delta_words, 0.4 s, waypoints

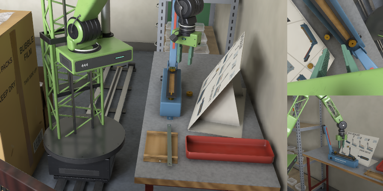R 185 620 1487, 0 100 0, -86 0 51, 37. Base. Camera 757, 1 46 89, 100 -2 0

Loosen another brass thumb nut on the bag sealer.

R left 38 down 8 away 40 ccw 15 B500500500
